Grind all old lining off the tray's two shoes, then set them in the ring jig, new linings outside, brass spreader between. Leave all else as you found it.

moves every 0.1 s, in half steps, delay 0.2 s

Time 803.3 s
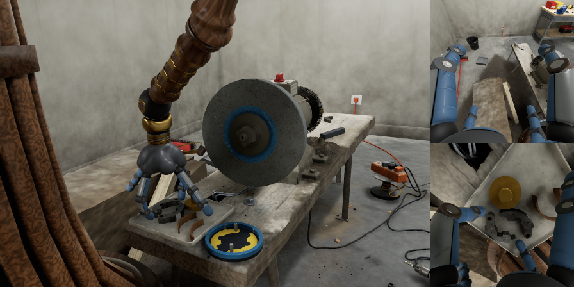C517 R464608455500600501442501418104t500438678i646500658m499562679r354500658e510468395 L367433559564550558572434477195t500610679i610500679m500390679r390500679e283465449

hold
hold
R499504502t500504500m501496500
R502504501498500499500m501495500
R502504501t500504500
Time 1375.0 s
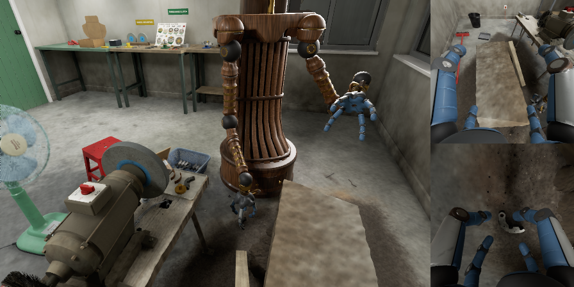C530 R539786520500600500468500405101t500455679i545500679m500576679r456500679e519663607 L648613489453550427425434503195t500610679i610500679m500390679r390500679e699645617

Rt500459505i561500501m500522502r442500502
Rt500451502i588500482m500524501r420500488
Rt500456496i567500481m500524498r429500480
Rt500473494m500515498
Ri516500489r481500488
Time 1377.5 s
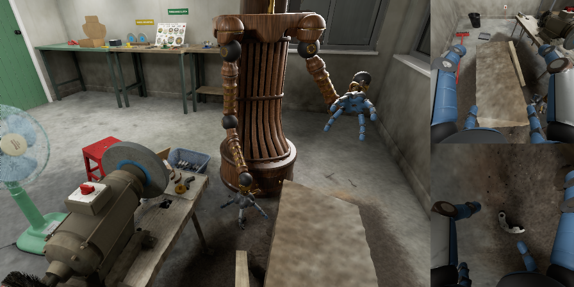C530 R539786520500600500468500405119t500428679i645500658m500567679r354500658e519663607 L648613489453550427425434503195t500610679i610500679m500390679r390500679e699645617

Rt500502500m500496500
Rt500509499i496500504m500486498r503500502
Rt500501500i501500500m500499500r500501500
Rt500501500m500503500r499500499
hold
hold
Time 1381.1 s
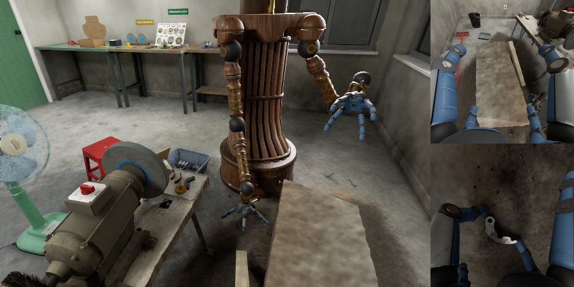C530 R541798513500600500482500402098t500441679i645500659m500559679r354500657e531660592 L648613489453550427425434503195t500610679i610500679m500390679r390500679e699645617

Rt500505500m501500500
Rt500505500
Rt500505499i501500499m500492499r501500501
Rt500515496i498500502m500474493r506500505
Rt500524491i494500505m499459485r507500506
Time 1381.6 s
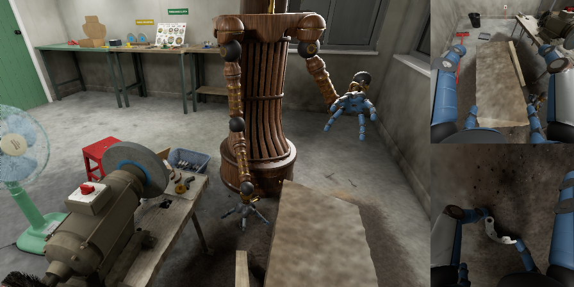C530 R541798513500600500482500402092t500446679i645500659m500558679r354500657e531660592 L648613489453550427425434503195t500610679i610500679m500390679r390500679e699645617

Rt500528489i491500507m500457482r508500506
Rt500530488i490500507m500457482r508500506
Rt500529489i493500505r508500506
Rr508500505
Ri501500499r508500505
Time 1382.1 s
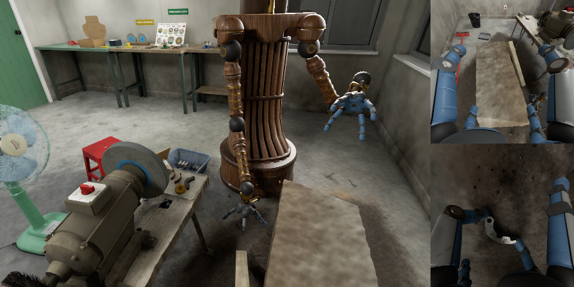C530 R541798513500600500482500402087t500448678i629500671m500555678r365500666e531660592 L648613489453550427425434503195t500610679i610500679m500390679r390500679e699645617

Ri502500499r508500505
R500496500r508500505
R499478502501498498500r508500505
R495454506501496498500r509500504
R483434520500492500500r508500504
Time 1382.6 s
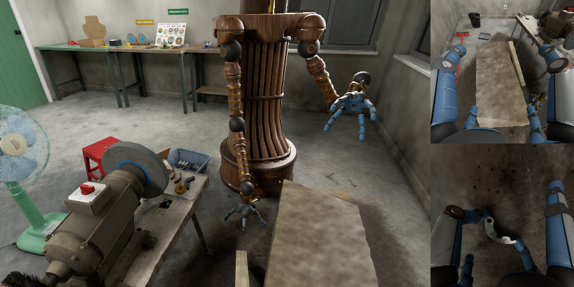C530 R541796513500600500482500402087t500448678i628500672m500555678r376500673e530661593 L648613488453550427425434503195t500610679i610500679m500390679r390500679e699645617

R475420534500486500500
R471416541500482500500
R470416543501480498500e420498569
R470418543501480498500
R469422537501482498500
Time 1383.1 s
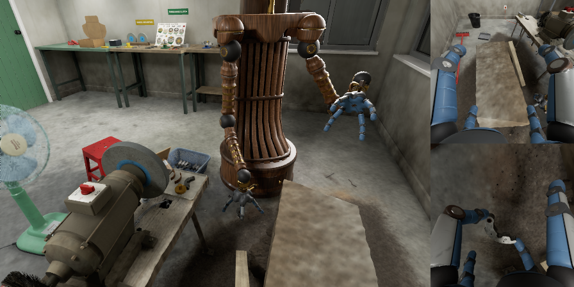C530 R535775522500600500495500400087t500448678i628500672m500555678r384500677e512662614 L648613489453550427425434503195t500610679i610500679m500390679r390500679e699645617

R480452525501490498500
R492484509
hold
hold
hold
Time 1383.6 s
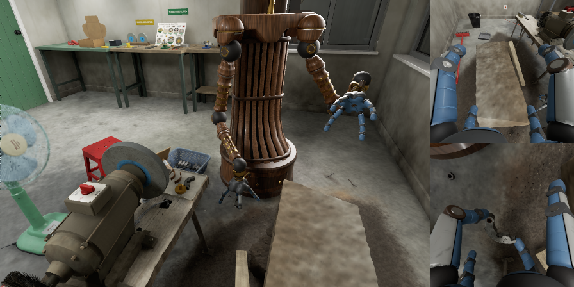C530 R531765527501600500503500400087t500448678i628500672m500555678r384500677e502661621 L648613489453550427425434503195t500610679i610500679m500390679r390500679e699645617

R500494500 L499494502
R500488500e500490500 L499488502e498490499
R500482500e501482498 L499482502e497484500
R499476502e501474498 L499476502e497476500
R499470502e501470498 L499470502e500470500
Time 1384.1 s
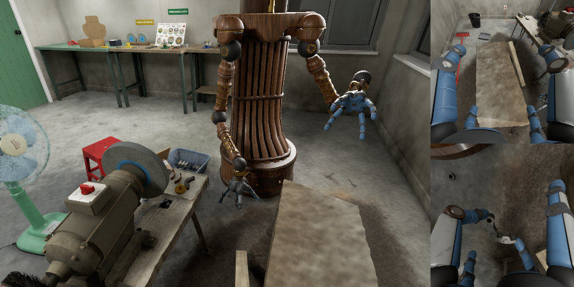C530 R531763527501600501503501400087t500448678i628500672m500555678r384500677e502659621 L648611489453550427425434503195t500610679i610500679m500390679r390500679e699643617

R500464500e501464498 L499462502e500464500
R500458500e501460498 L499458502e501460498
R500450500e500458500 L499452502e504456495
R500446500e499458502 L499446502e508452494
R500450500e500458500 L499448502e507454495
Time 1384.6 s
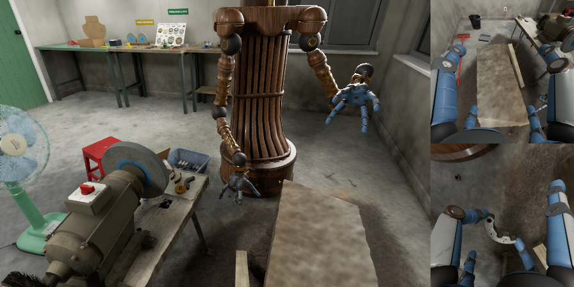C530 R531752527501600501503501400087t500448678i628500672m500555678r384500677e502649621 L648600488453550427425434503195t500610679i610500679m500390679r390500679e699633616

R499456502m499457482e503458500 L499456502e500458500
R499456502e503458500 L500458503e497460500
R500456500e501458498 L500456503e500460500
R500458500e501460498 L499456502e501458498
R500460500e501460498 L499460502e500460500
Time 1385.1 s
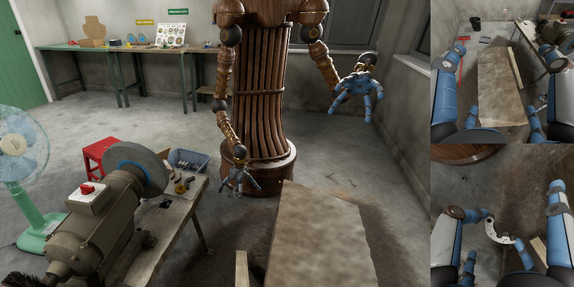C530 R531740527501600501503501400087t500448678i628500672m499555678r384500677e502638622 L648588489453550427425434503195t500610679i610500679m500390679r390500679e700621616

R500458500e501460498 L499458502e500460500
R500458500e501460498 L499458502e498460499
R499456502e500460500 L499456502e501458498
R499458502e501460498 L499458502e500460500
R500460500e501460498 L499460502e499460502
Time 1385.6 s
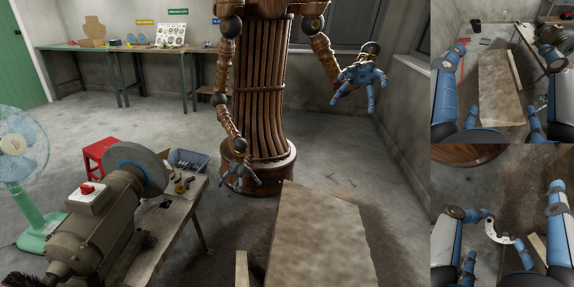C530 R531729527501600501503501400087t500448678i628500672m499555678r384500677e502627622 L648577489453550427425434503195t500610679i610500679m500390679r390500679e700610616

R500460500e503460497 L499460502e497460500
R500456500e503458500 L499456502e501458498
R499456502e503458500 L499456502e501458498
R499458502e501458498 L499458502e500460500
R500456500e501458498 L499456502e501458498
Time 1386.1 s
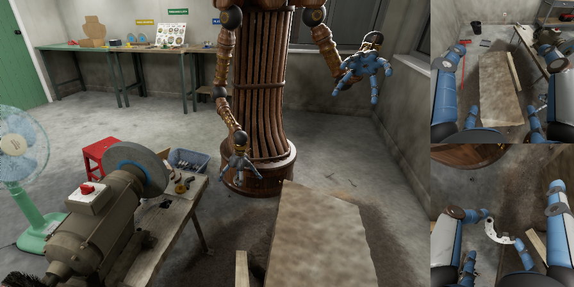C530 R531718527501600501503501400087t500448678i628500672m499555678r384500677e502615622 L648566488453550427425434503195t500610679i610500679m500390679r390500679e700599616

R500456500e501458498 L499456502e501458498
R500458500e501458498 L499458502e500460500
R499456502e501460498 L500456503e500460500
R499456502e501460498 L500456503e500460500
R499460502m502457482e501460498 L497460503e500460500
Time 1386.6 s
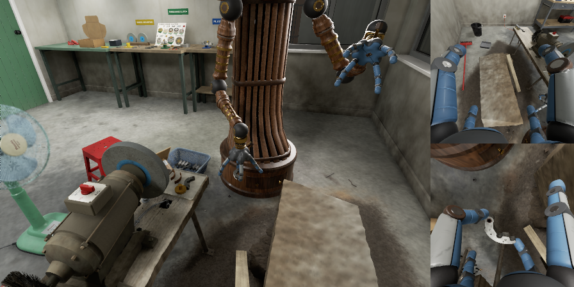C530 R531706527501600501503501400087t500448678i628500672m499555678r384500677e502604621 L648554488453550427425434503195t500610679i610500679m500390679r390500679e700587616

R500458500e501460498 L499460502e501460498
R500458500e501460498 L499458502e498460499
R500458500e503460500 L499458502e498458499
R499458502e503460500 L499458502e500458500
R499458502m499457482e501460498 L499458502e501458498
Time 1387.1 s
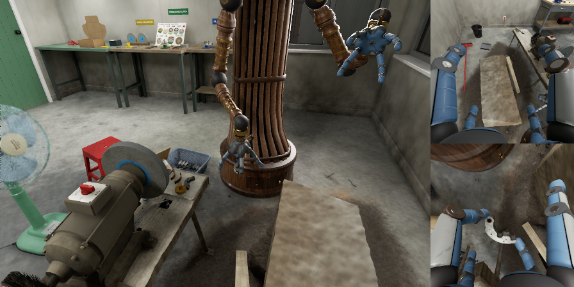C530 R531695527501600501503501400087t500448678i628500672m501555678r384500677e502593621 L648543488453550427425434503195t500610679i610500679m500390679r390500679e700576616

R499458502e501460498 L497458503e500460500
R500458500e501460498 L497458503e501460498
R500460500e501460498 L499460502e498460499
R500458500e501460498 L499458502e500458497
R499456502e503460500 L499456502e501458498
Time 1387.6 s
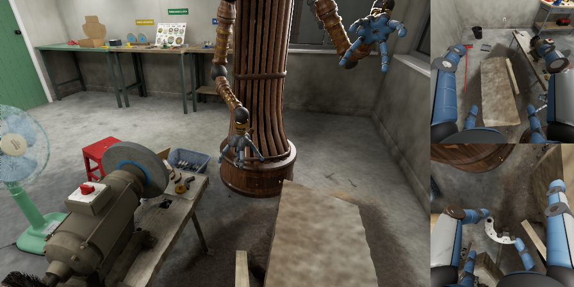C530 R531684527501600501503501400087t500448678i628500672m500555678r384500677e502582621 L648532488453550427425434503195t500610679i610500679m500390679r390500679e700565616

R499458502e503460500 L497458503e500460500
R499458502e501460498 L497458503e500460500
R500460500e503460497 L499460502e497460500
R500466500e504460495 L499464502e495462503
R499472502e504464495 L499472502e492468506
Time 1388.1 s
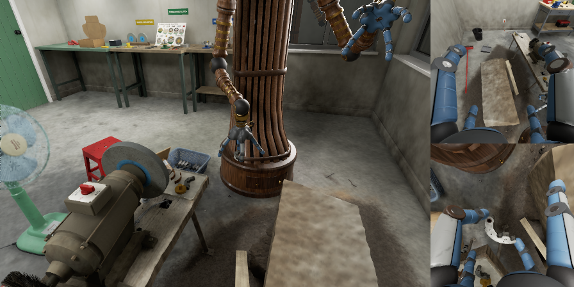C530 R531673527501600501503501400087t500448678i628500672m500555678r384500677e502571621 L648521488453550427425434503195t500610679i610500679m500390679r390500679e700554616

R499478502e504474498 L497480503e496478502
R499484502e503486500 L497486503e500486500
hold
hold
L499496502
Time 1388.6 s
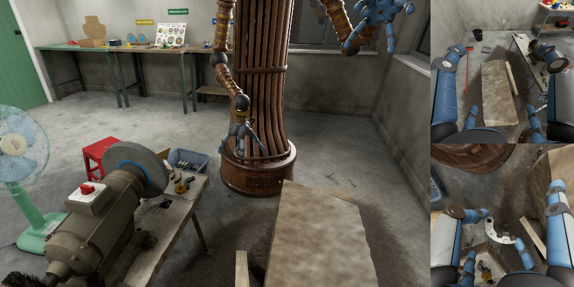C530 R531669527501600501503501400087t500448678i628500672m500555678r384500677e502565621 L648517489453550427425434503195t500610679i610500679m500390679r390500679e699549617

hold
hold
R485452519499490502500
R469406537497480500500
R462388546497478500500
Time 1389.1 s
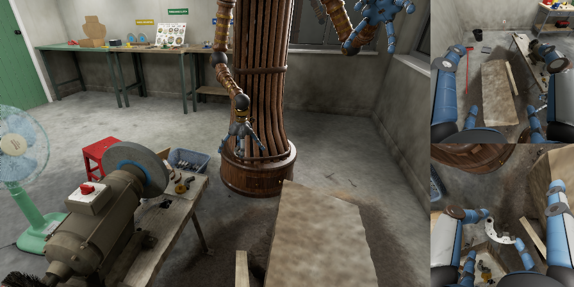C530 R530665528500600500506500400087t500448678i628500672m500555678r384500677e500564623 L648517488453550427425434503195t500610679i610500679m500390679r390500679e699549617

R462386546497478500500e431472552
R463388545499478502500e433470546
R463390545499478502500e439470543
R463390545499480502500e444468542
R463388545499480502500e446466541
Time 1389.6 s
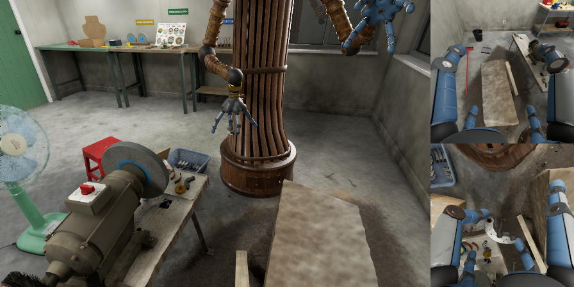C530 R520635540500600497527497404087t500448678i628500672m500555678r384500677e481556638 L648517488453550427425434503195t500610679i610500679m500390679r390500679e699549617

R465390546499478502500e448466538
R462390546499478502500e451464535
R462388546499478502500e453462531
R466396542499480502500e459464528
R480436528502488501500
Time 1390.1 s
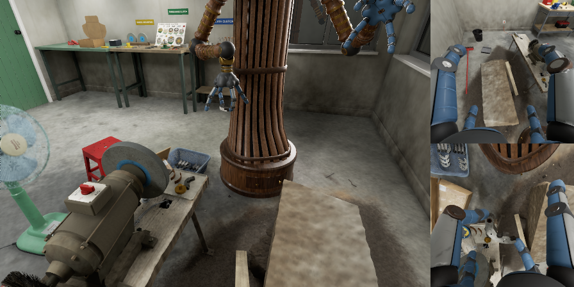C530 R510605552499600494545495411087t500448678i628500672m500555678r384500677e467546650 L648517488453550427425434503195t500610679i610500679m500390679r390500679e699549617

R494478511502496501500
R499496502
hold
R499498502
B504496500
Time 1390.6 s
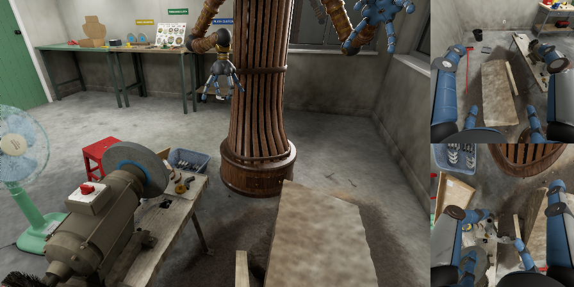C530 R508597555499600494550496414087t500448678i628500672m500555678r384500677e464543652 L648517488453550427425434503195t500610679i610500679m500390679r390500679e699549617

B512488501
B521479501
B529472501
B536466501
B541460501
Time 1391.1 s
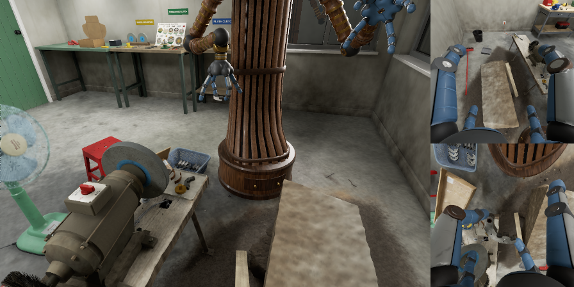C530 R501597546499600494550496414087t500448678i628500672m500555678r384500677e457543642 L642516480453549427425434503195t500610679i610500679m500390679r390500679e692549608

R500500500 B544457502
B544452498
B542448494
R484508492 B543451498
B543457503
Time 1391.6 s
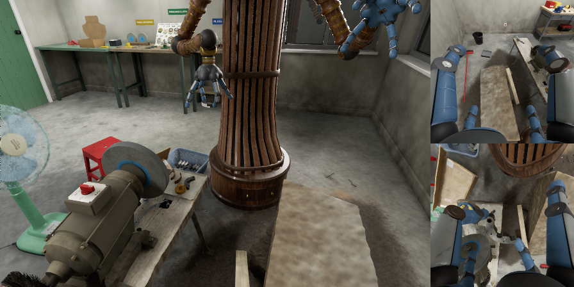C530 R482598518499600495550496414087t500448678i628500672m500555678r384500677e438543615 L623517452453550427425434502195t500610679i610500679m500390679r390500679e673549581

B538466505
B532474504
B525481503
B518487502
B509494500
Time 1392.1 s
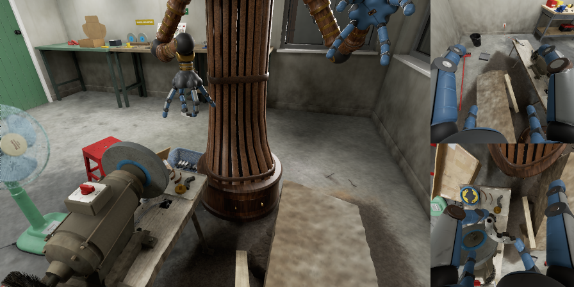C530 R466597497499600495551496414087t500448678i628500672m500555678r384500677e421543593 L607517432454550426425434502195t500610679i610500679m500390679r390500679e657549562

hold
hold
hold
hold
hold
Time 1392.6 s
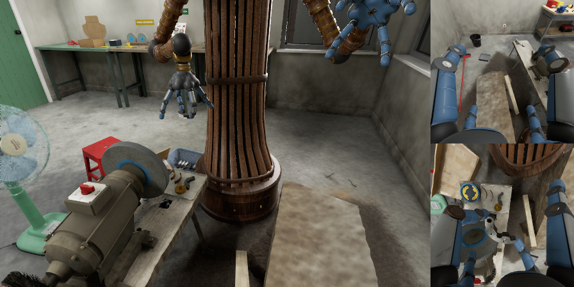C530 R465597495499600494551496414087t500448678i628500672m500555678r384500677e420543591 L606516431454550426425434502195t500610679i610500679m500390679r390500679e656549559

hold
hold
hold
hold
B504496500
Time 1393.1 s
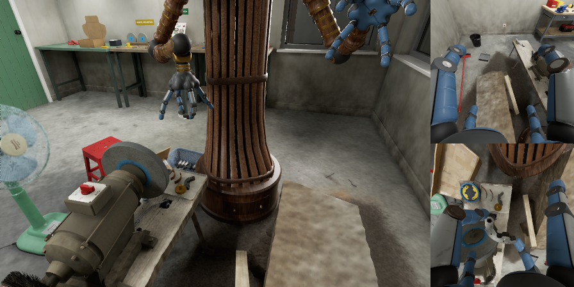C530 R465597495499600494551496414087t500448678i628500672m500555678r384500677e420543590 L605516430454550426425434502195t500610679i610500679m500390679r390500679e655549559

B514486500
B525475500
B532468500
B533468499
B527475500
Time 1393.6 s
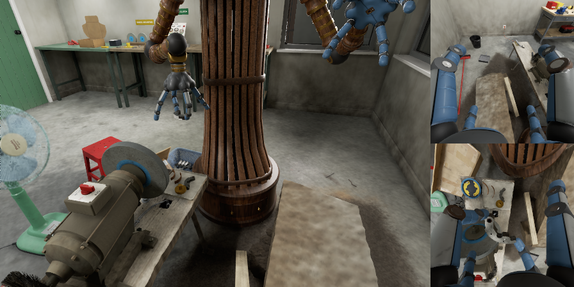C530 R456597486499600494551495414087t500448678i628500672m500555678r384500677e412544579 L597515421454549426425434502195t500610679i610500679m500390679r390500679e648549548

B514487501
hold
hold
hold
hold
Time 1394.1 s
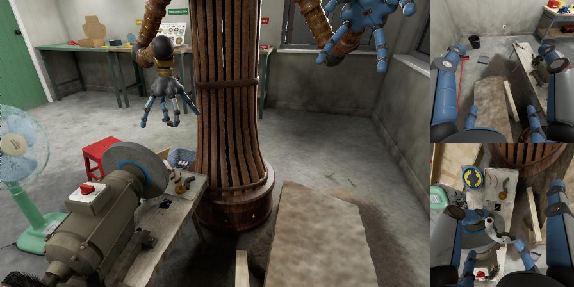C530 R451597477499600494551495414087t500448678i628500672m500555678r384500677e406544571 L592516413454549426425434502195t500610679i610500679m500390679r390500679e642549542

hold
hold
hold
hold
hold
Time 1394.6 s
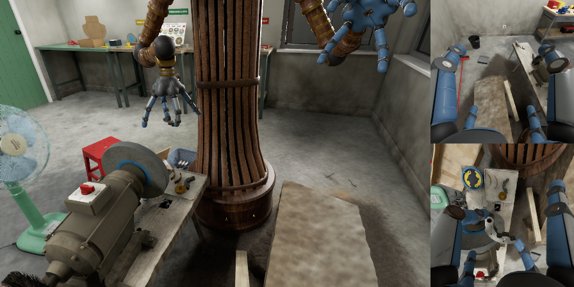C530 R451597476499600495551496414087t500448678i628500672m500555678r384500677e407544570 L591516412454550426425434502195t500610679i610500679m500390679r390500679e642549541

Rm499457482r498500498
Rr492500495
Rr490500494
Rr488500493
Rr489500493
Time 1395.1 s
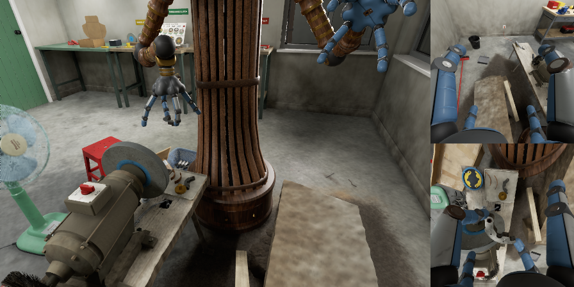C530 R451597477499600494551496414087t500448678i628500672m498555678r379500673e407544571 L592516412454550426425434502195t500610679i610500679m500390679r390500679e642549541

Rm501457482r489500493
Rr490500493
Rr491500493
hold
hold
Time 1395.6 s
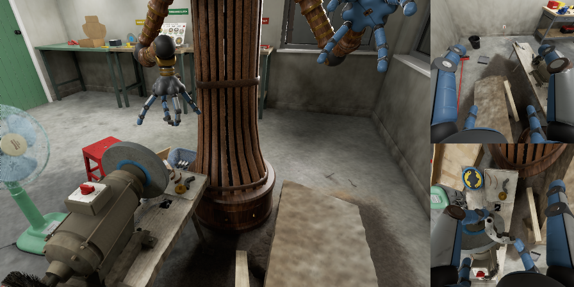C530 R451597477499600494551496414087t500448678i628500672m499555678r363500664e407544571 L592516412454550426425434502195t500610679i610500679m500390679r390500679e642549541

hold
hold
R504504498
R505504497
hold
hold
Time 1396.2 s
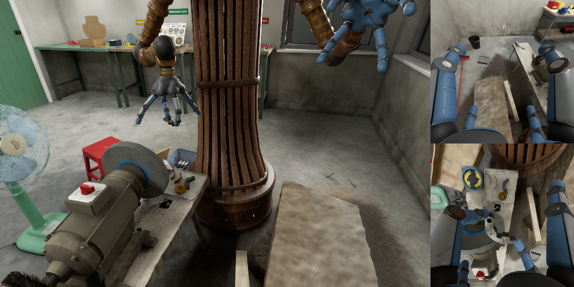C530 R451598477499600494551496414087t500448678i628500672m499555678r360500661e407545570 L592516412454550426425434502195t500610679i610500679m500390679r390500679e642549541

hold
R477512462507472501500
R455526429513446503500
R452542419514444501500
R459554430510454500500e467494436
R469558456504474501500
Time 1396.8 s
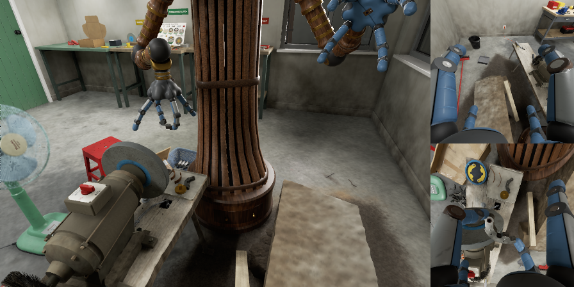C530 R444603466499600502574502433087t500448678i628500672m499555678r360500661e404547556 L592516412454550426425434502195t500610679i610500679m500390679r390500679e642549541

R475556480
R478546495
R476536498
R473532498
R474530500
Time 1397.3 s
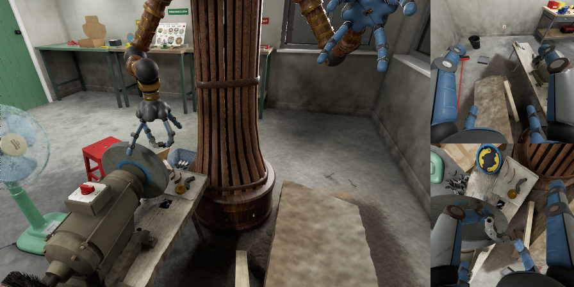C530 R437615460499600504581503442087t500448678i628500672m499555678r360500661e401546552 L592516412454550426425434502195t500610679i610500679m500390679r390500679e642549541

R486518499
hold
hold
hold
R500508497499498502500
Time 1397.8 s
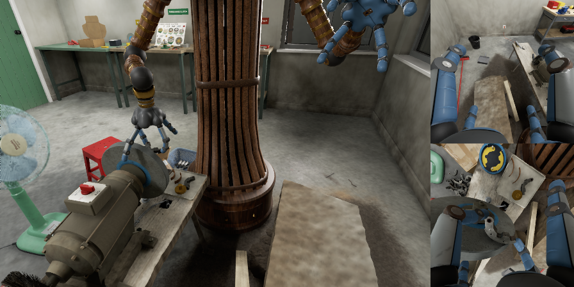C530 R433620460499600504581503442087t500448678i628500672m499555678r360500661e400545554 L592516412454550426425434502195t500610679i610500679m500390679r390500679e642549541

R497516497497496500500
R494516498
R494512498
R497506497
hold
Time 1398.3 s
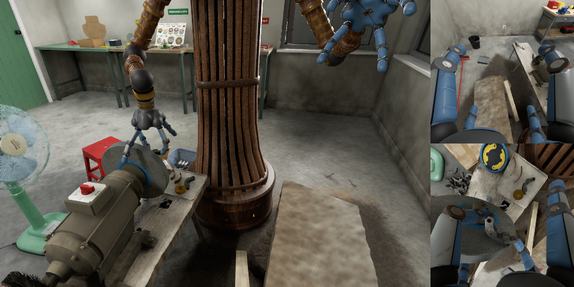C530 R431622459499600503582502443087t500448678i628500672m499555678r360500661e400545554 L592516412454550426425434502195t500610679i610500679m500390679r390500679e642549541

R501500498
hold
hold
R501502496
R501502493
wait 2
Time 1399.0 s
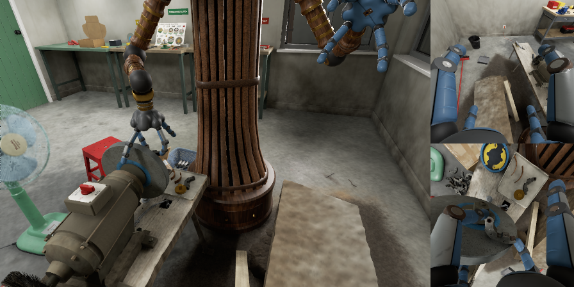C530 R431623459499600503582502443087t500448678i628500672m499555678r360500661e400545554 L592516412454550426425434502195t500610679i610500679m500390679r390500679e642549541

hold
hold
hold
R501500496
hold
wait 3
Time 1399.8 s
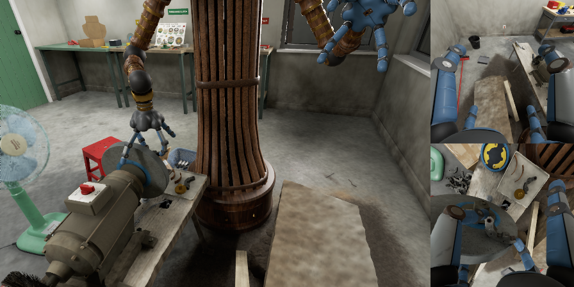C530 R431623458499600503582502443087t500447678i628500672m500555678r360500661e400545553 L592516412454550426425434502195t500610679i610500679m500390679r390500679e642549541

hold
hold
R501502496
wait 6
R501500496
hold
R502500494
hold
hold
hold
hold
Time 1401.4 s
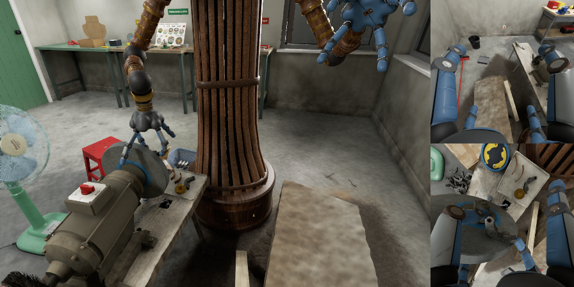C530 R431623458499600503582503443087t500447678i628500672m502554678r360500661e400545553 L592516412454550426425434502195t500610679i610500679m500390679r390500679e642549541

R503502497496500502500
R501502498493500502500
R501502498493500502500
hold
hold
hold
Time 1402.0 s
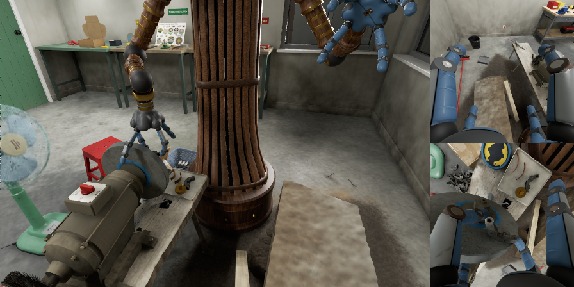C530 R431623458498600499582501443087t500447678i628500672m502554678r360500661e400545555 L592516412454550426425434502195t500610679i610500679m500390679r390500679e642549541

hold
R503502497497500500500
R503504500493500502500
hold
R503502497497500500500
hold
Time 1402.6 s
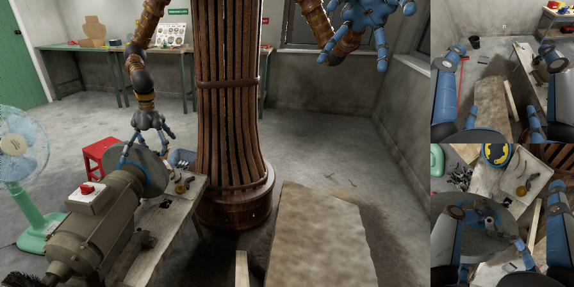C530 R431624458497600496582500443087t500447678i628500672m502555678r360500661e400544557 L592516412454550426425434502195t500610679i610500679m500390679r390500679e642549541

hold
hold
R499500494507500498500
R501496493513500497500
R501498493511500499500
hold
